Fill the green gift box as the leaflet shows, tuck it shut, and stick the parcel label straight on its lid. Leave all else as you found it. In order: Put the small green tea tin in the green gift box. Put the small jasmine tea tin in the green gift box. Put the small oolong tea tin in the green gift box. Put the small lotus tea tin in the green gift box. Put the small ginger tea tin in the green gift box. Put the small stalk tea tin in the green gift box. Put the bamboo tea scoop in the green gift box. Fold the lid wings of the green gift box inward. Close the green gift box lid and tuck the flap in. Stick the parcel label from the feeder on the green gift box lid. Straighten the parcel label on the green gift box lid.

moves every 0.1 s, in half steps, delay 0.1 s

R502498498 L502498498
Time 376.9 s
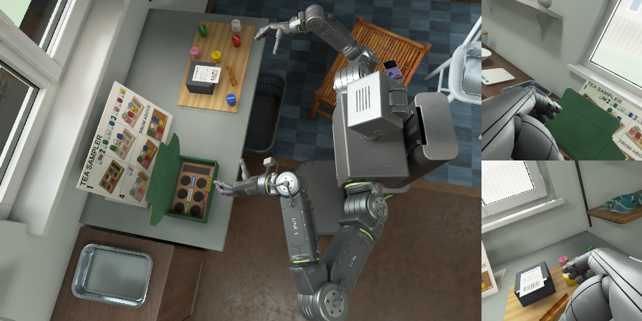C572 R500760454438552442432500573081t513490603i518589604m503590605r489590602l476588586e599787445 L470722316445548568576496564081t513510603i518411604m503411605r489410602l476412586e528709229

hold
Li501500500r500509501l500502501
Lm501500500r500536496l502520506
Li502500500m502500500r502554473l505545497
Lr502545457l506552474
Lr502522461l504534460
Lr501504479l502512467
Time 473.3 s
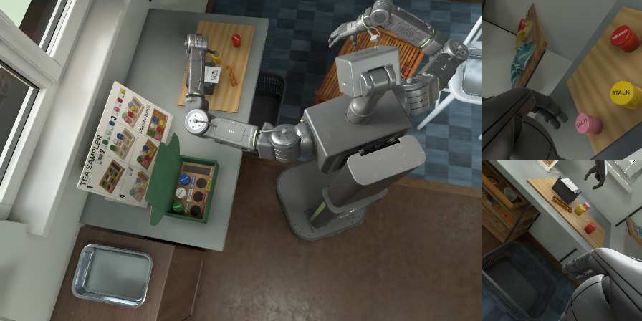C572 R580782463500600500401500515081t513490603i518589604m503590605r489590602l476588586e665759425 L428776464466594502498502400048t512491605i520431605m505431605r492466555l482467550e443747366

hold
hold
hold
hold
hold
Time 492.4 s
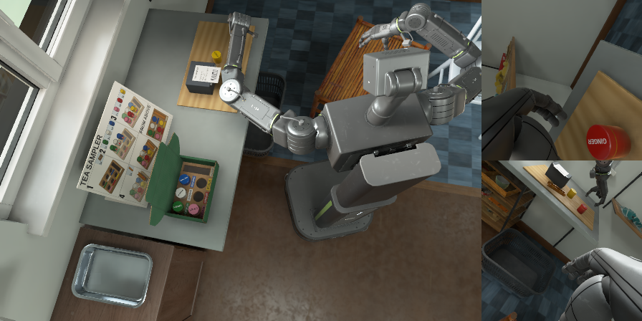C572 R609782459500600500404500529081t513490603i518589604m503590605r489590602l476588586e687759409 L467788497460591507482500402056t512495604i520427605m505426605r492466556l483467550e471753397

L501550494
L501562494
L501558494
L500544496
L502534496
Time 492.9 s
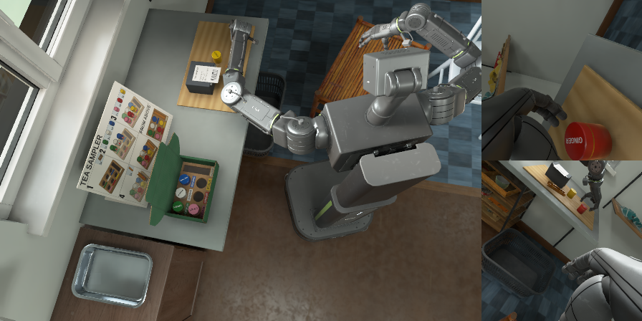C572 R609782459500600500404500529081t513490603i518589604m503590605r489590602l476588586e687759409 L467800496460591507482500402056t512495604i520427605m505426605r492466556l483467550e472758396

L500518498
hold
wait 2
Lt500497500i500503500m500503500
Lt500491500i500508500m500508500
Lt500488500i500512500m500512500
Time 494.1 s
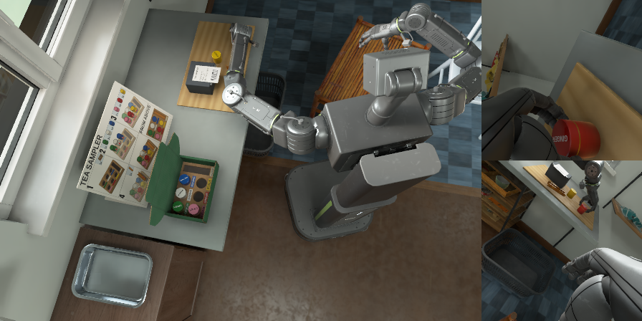C572 R609782459500600500404500529081t513490603i518589604m503590605r489590602l476588586e687759409 L467802496460591507482500402036t513484604i520435605m505436605r492466554l482467549e473759396

L500468496502500500500t501483496i499511498m500508498r500500498l500500498
L504450484i499511498r500500498
L507436469504502498500m500509498r499500498l500500498e466476474
L509424449506502497500m500508498r499500498l500499498
L509416433508502497500
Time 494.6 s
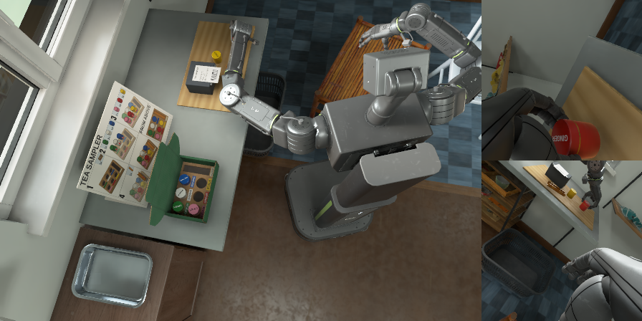C572 R609782459500600500404500529081t513490603i518589604m503590605r489590602l476588586e687760409 L468793494460591509481502402035t512484604i520436605m505437605r492466551l482467546e467755392

L511414419508502497500t502483496r500500498l500499498
L511416411508502497500
L510420407509502495500r500499498l500499498
L508428406507502495500
L505452432504502496500
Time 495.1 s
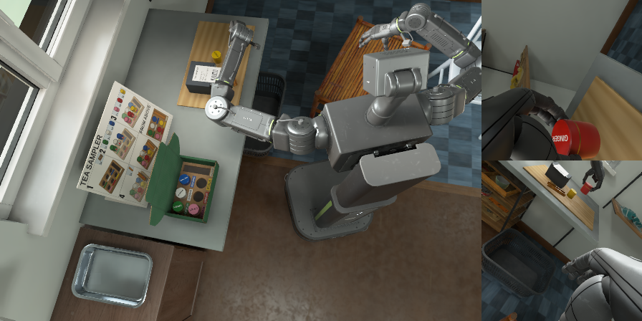C572 R609782458500600500404500529081t513490603i518589604m503590605r489590602l476588586e687760409 L470774474463591518480510403035t513484604i520436605m505437605r491465548l482465543e456749375

L502476464
Lr500499499
hold
hold
hold
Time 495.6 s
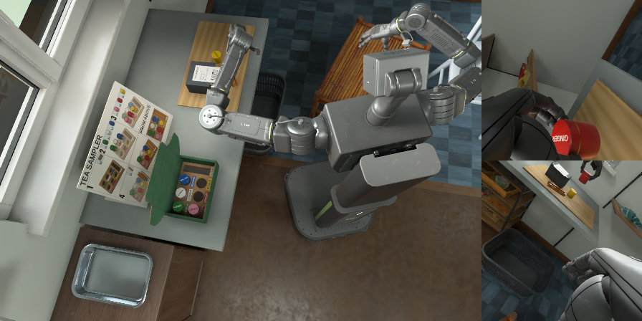C572 R609782459500600500404500529081t513490603i518589604m503590605r489590602l476588586e687760409 L470771470464591518479511403035t513484604i520436605m505437605r492464547l482465543e454748371

B495501507
B487504519
B478506532
L497496490 B469508544
B462509555
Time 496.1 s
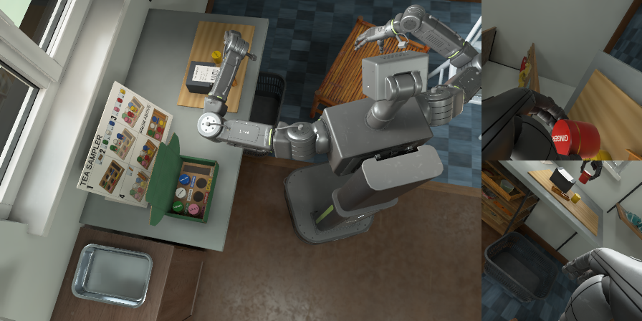C572 R598783452500600500402500521081t513490603i518589604m503590605r489590602l476588586e680759409 L459771451462591515488511401035t513484604i520436605m505437605r492464547l482465543e451747350

B456510564
B451511570
B448511574
B448511576
B449511574
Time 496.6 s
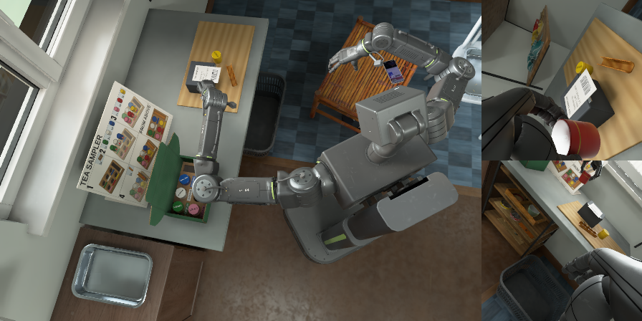C572 R571782428500600500400500497081t513490603i518589604m503590605r489590602l476588586e659760406 L436771395460591506511511401035t513484604i520436605m505437605r492464547l482465543e453748289

B452511570
B456510563
B462509555
B470507544
B478505532
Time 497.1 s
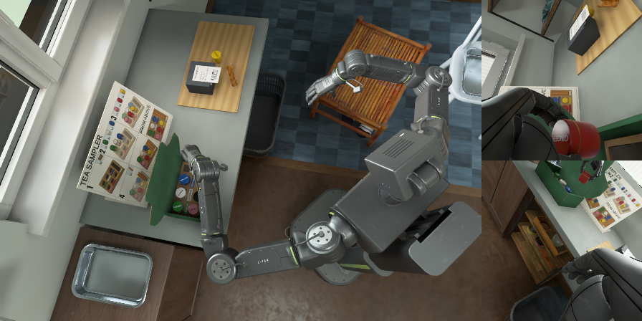C572 R549782397500600500404500472081t513490603i518589604m503590605r489590602l476588586e642760399 L427771331460591496535511407035t513484604i520436605m505437605r492464547l482465543e467748240

B487503518
hold
hold
hold
hold
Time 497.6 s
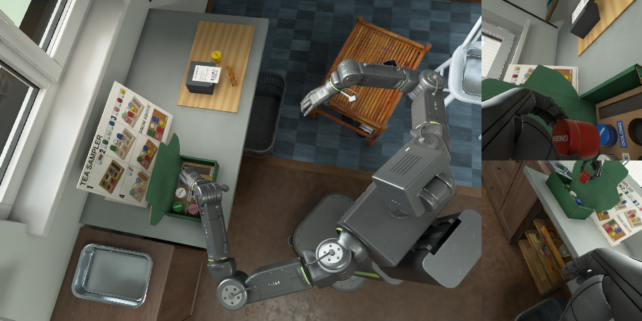C572 R547783394500600500405500469081t513490603i518589604m503590605r489590602l476588586e639760397 L427771324460591494538511408035t513484604i520436605m505437605r492464547l482465543e470748233

hold
hold
hold
hold
L501528476494502499500
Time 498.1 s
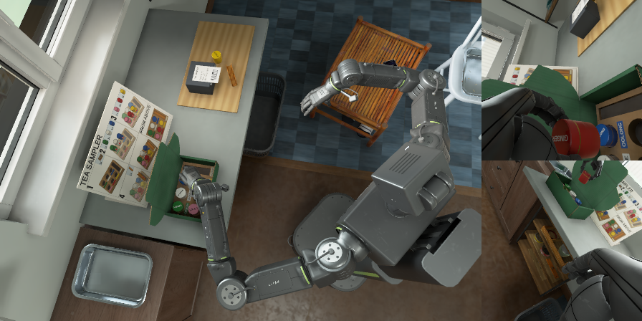C572 R547782393500600500405500469081t513490603i518589604m503590605r489590602l476588586e640760397 L427771323460591494538511408035t513484604i520436605m505437605r492464547l482465543e470748233

L501558456486506497500
L497578453484506496500
L491578469484506496500
L492568485490504497500
L497554494494502497500
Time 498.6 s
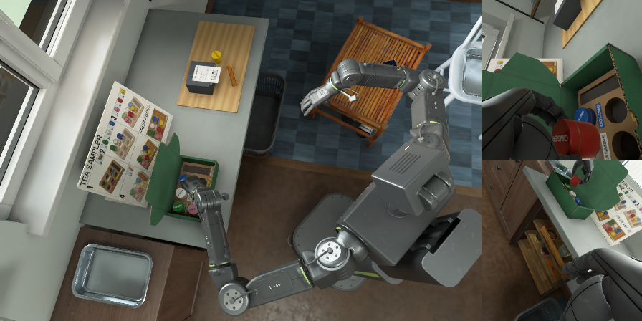C572 R547782393500600500405500469081t513490603i518589604m503590605r489590602l476588586e640760397 L426784316461591487535502406035t513484604i520436605m505437605r492464547l482465543e472750229

L500532498
L502514498
hold
hold
hold
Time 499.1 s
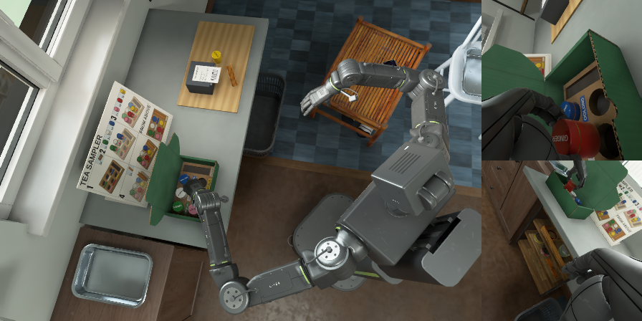C572 R547782393500600500405500469081t513490603i518589604m503590605r489590602l476588586e640760397 L426790316462591486535500406035t513484604i520436605m505437605r492464547l482465543e472751229

L504508496
L507518495
L509528495
L506528497
L506524499
L502516498500500502500
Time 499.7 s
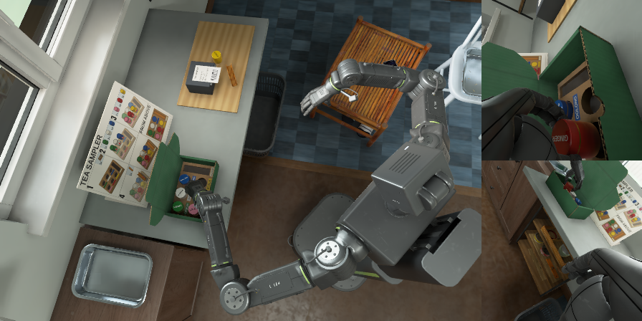C572 R547782393500600500405500469081t513490603i518589604m503590605r489590602l476588586e640760397 L427795315462591486535500406035t513484604i520436605m505437605r492464547l482465543e473752228

L502516498
L502518498
L502520498
L502522498
L502522498
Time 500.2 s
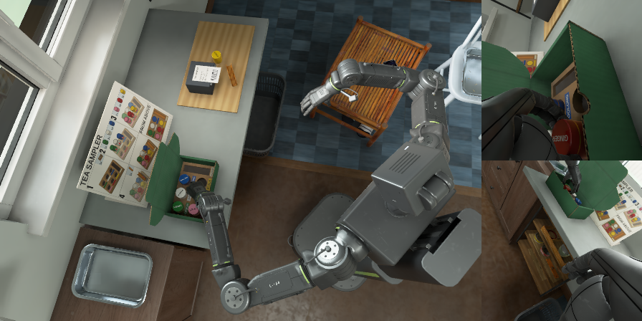C572 R547782393500600500405500469081t513490603i518589604m503590605r489590602l476588586e640760397 L427800315461591486535500406035t513484604i520436605m505437605r492464547l482465543e473754228

L502518498
L502510500
hold
hold
hold
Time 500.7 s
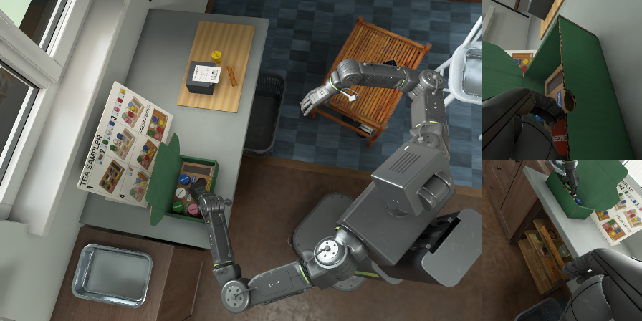C572 R547782393500600500405500469081t513490603i518589604m503590605r489590602l476588586e640760397 L427802315461591486535500406035t513484604i520436605m505437605r492464547l482465543e474755228

Lt502487498i499507499m500506499
Lt501496500i500503500m500502500
Lt500501500i500499500m500499500
hold
Lt500501500i500498500m500498500
Lt500502500i500497500m500497500
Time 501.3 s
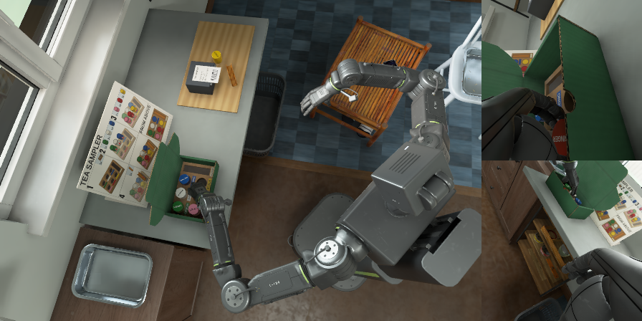C572 R547782393500600500405500469081t513490603i518589604m503590605r489590602l476588586e640760397 L427802315461591486535500406039t513486604i520434605m505435605r492464547l482465543e474755228

Lt500504500i500496500m500496500
Li500497500
Lt500503500i500499500r500501504l500501501
Lr500501503l500502504
L500496498r500502504l500501503
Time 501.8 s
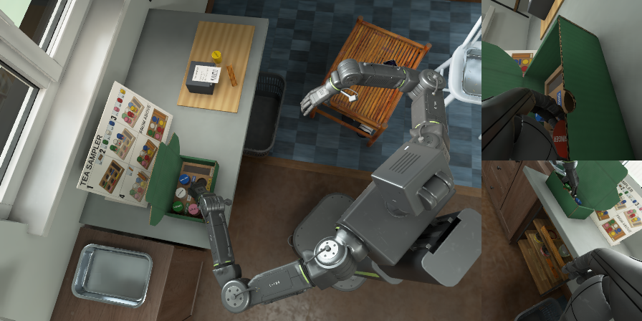C572 R547782393500600500405500469081t513490603i518589604m503590605r489590602l476588586e640760397 L427802315461591486535500406047t513490605i520430605m505431605r492465550l481466544e474755228

L500486498r500501504l501501505
L502470498r500501504
L506450501500502500500r500500503l501501503
L510434505500506500500
L518420516500512502500r500500501l500500501
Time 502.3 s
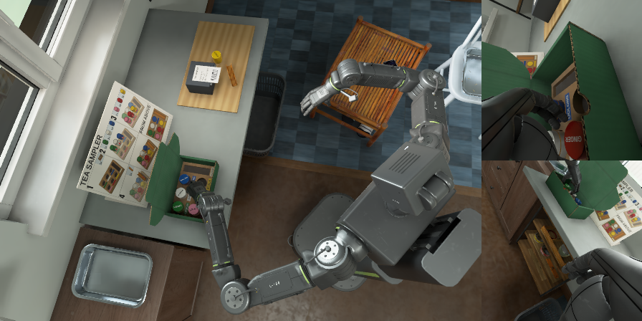C572 R547782393500600500405500469081t513490603i518589604m503590605r489590602l476588586e640760397 L428793316461591487533500406047t513490605i520431605m505431605r492466555l482467549e473753228

L523408529500518504500r500500501
L514402542499524506500
L501408546500526504500e484480537
L494436536502518504500e487482533
L496466518
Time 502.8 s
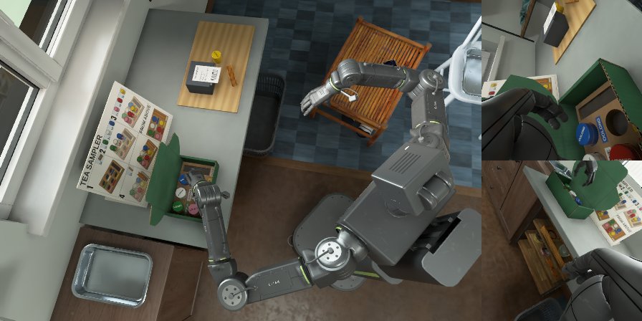C572 R547782394500600500405500469081t513490603i518589604m503590605r489590602l476588586e640760397 L429775324456590493518501402047t513490605i520431605m505431605r492466555l482467550e470748233

hold
hold
hold
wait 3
L500502498
hold
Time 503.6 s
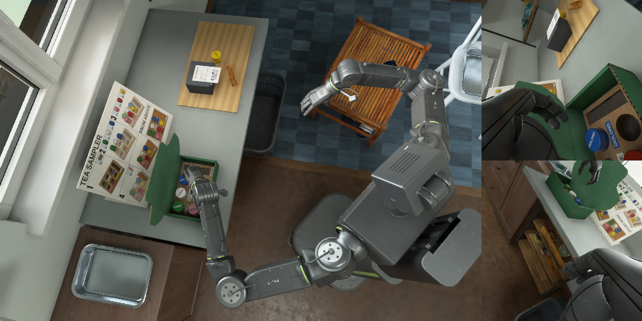C572 R547782393500600500405500469081t513490603i518589604m503590605r489590602l476588586e640760397 L429775325456590494517501402047t513490605i520431605m505431605r492466555l482467550e470748234

hold
L502498498
hold
hold
B502500497
B509498489
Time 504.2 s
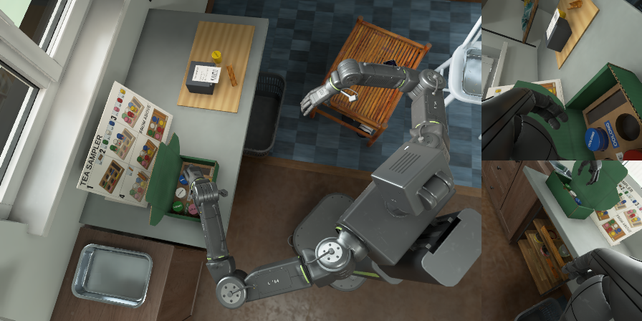C572 R548782394500600500405500470081t513490603i518589604m503590605r489590602l476588586e640760397 L429775326456590494517502401047t513490605i520431605m505431605r492466555l482467550e470748234

B519495478
B529493467
B538491457
B545488449
B550486442
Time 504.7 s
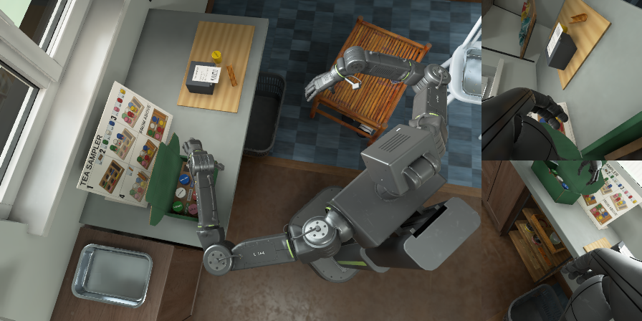C572 R555782414500600500402500483081t513490603i518589604m503590605r489590602l476588586e647760405 L427775362456590500504502400047t513490605i520431605m505431605r492466555l482467550e457748266

B554485438
B555485436
B555485436
B553486438
B549487443
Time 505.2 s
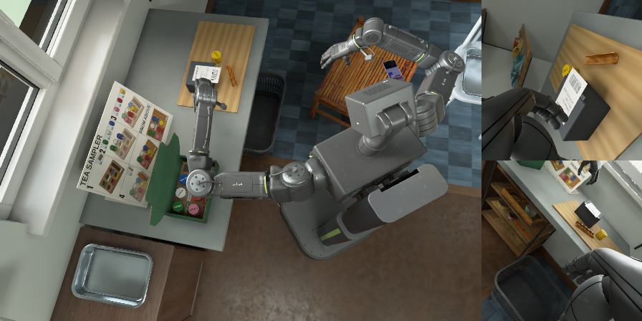C572 R576782449500600500400500508081t513490603i518589604m503590605r489590602l476588586e662760416 L440775431457590511478501402047t513490605i520431605m505431605r492466555l482467550e444748325

B542489450
B535491459
B527493469
B517496481
B507498492
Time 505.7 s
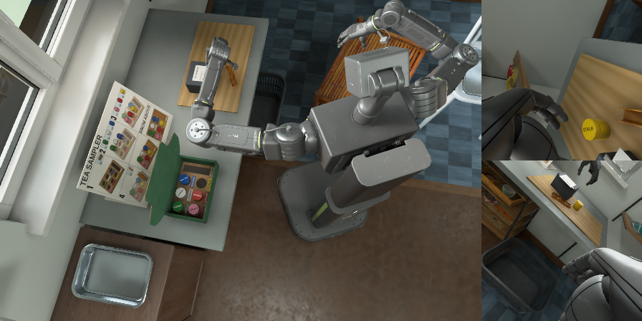C572 R590783463500600500402500520081t513490603i518589604m503590605r489590602l476588586e672759420 L453775462458590516467501406047t513490605i520431605m505431605r492466555l482467550e443748361

hold
hold
hold
hold
hold
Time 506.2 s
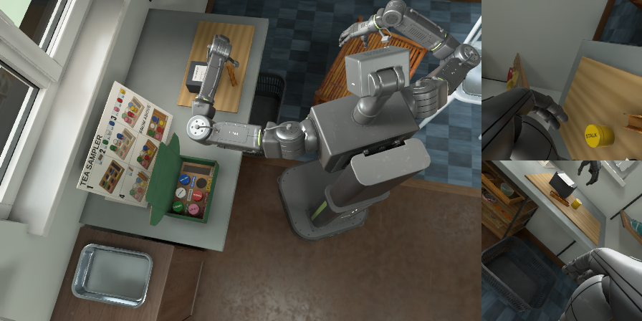C572 R590782463500600500402500520081t513490603i518589604m503590605r489590602l476588586e672760421 L452775462459590516467501406047t513490605i520431605m505431605r492466555l482467550e444748362

hold
hold
L483514528498502498500t500503500i500498500m500497500
L466530559t500505500i500496500m500495500
L460544576496504496500
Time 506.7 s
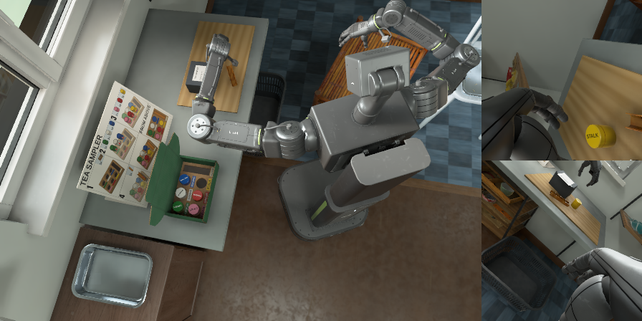C572 R590782463500600500402500520081t513490603i518589604m503590605r489590602l476588586e672760421 L450777466460590515466501406051t513492605i520429605m505429605r492466555l482467550e445749366

L465546569
L477546548498502498500
L487542527
L495528512
hold
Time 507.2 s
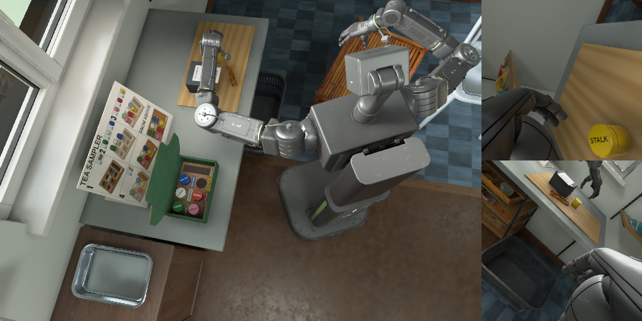C572 R590782463500600500402500520081t513490603i518589604m503590605r489590602l476588586e672760420 L444787476462591514465500406056t513495605i520427605m505426605r492466555l482467550e450753375

hold
hold
hold
hold
L500526498500500498500
L500552498
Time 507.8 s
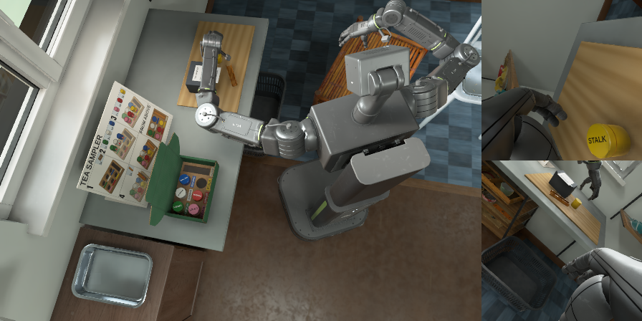C572 R590782463500600500402500520081t513490603i518589604m503590605r489590602l476588586e672760421 L444790476462591514465500406056t513495605i520427605m505426605r492466555l482467550e450754375

L500566498
L500558498
L500546496
L502534496
L502518498
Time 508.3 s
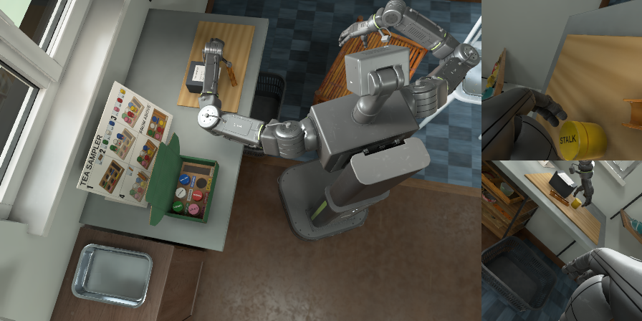C572 R590782463500600500402500520081t513490603i518589604m503590605r489590602l476588586e672760421 L444802476462592514465500406056t513495605i520427605m505426605r492466555l482467550e451758375

L502508498
hold
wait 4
L500496498
hold
hold
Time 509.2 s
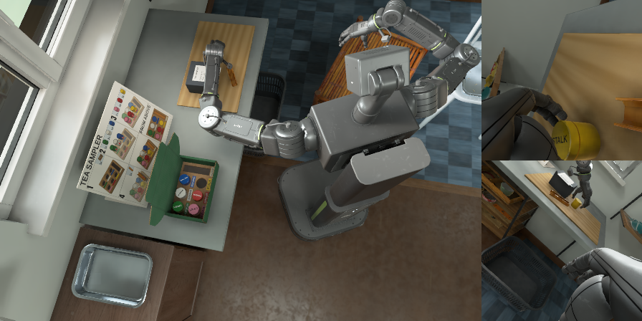C572 R590782463500600500402500520081t513490603i518589604m503590605r489590602l476588586e672760421 L444802476462591514465500406056t513495605i520427605m505426605r492466555l482467550e451759375

hold
Lt500497500i500503500m500503500
Lt500491500i500509500m500508500
Lt500488500i500512500m500512500
Lt500496500i500504500m500505500
Lt500495500i499502500m500502500r500500499
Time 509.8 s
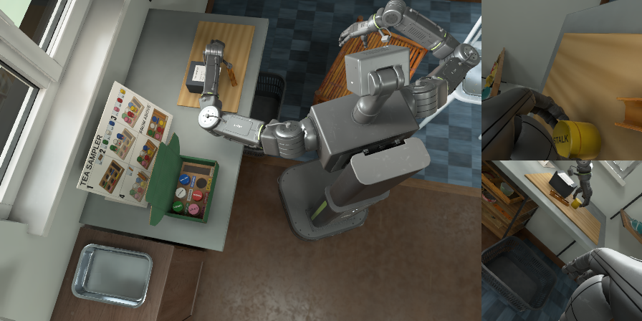C572 R590782463500600500402500520081t513490603i518589604m503590605r489590602l476588586e672760421 L444802476462591514465500406039t513487605i520436605m505436605r492466555l482467550e451759375

Lt501489498i499505499m500503499r500500498l500500498
Lt501482496i499509498m500507498l501500498
Lr500500497
L502496498t501483496i499511498m500509498l501500498
L502484498r500500498
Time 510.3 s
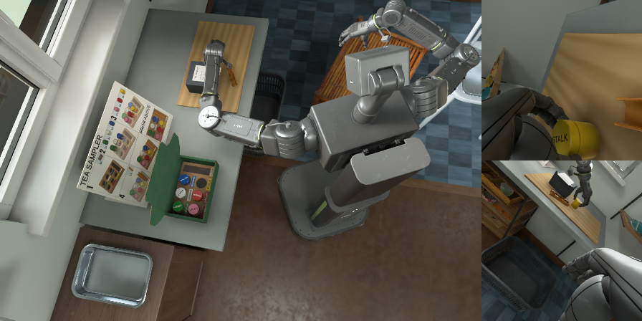C572 R590782463500600500402500520081t513490603i518589604m503590605r489590602l476588586e672760421 L444802476462592514465500406036t513484604i520436605m505436605r492466552l483467548e451759375

L500466498m500509498r500500498l500500498
L502444500r500500498l500500498
L502426498502500500500
L508406497504498500500r500500498l500500498e490466501
L511392491508496503500e486462497
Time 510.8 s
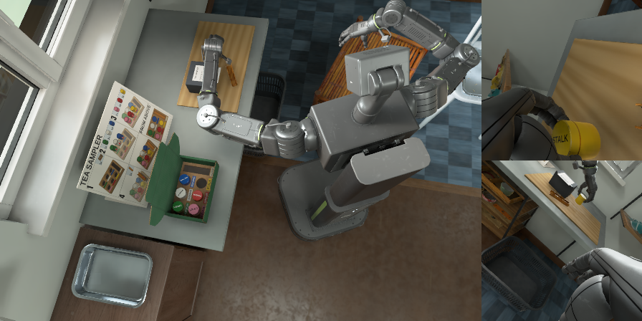C572 R590782463500600500402500520081t513490603i518589604m503590605r489590602l476588586e672760421 L445790476462591515465501406035t513484604i520436605m505437605r492467550l482467545e450754374

L511386475510496503500e480460480
L508394459510496503500r500499499l500499499
L504426462506496503500
L502462478
hold
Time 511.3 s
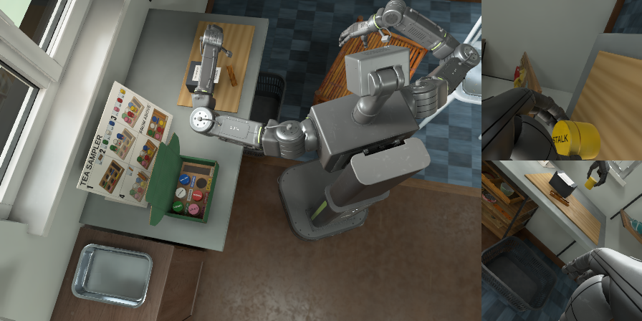C572 R590782463500600500402500520081t513490603i518589604m503590605r489590602l476588586e672760421 L446770471459589519468506405035t513484604i520436605m505437605r492466548l482466543e446748369

Lr500499499l500499499
hold
hold
B497498507
Lr499499499 B492495518
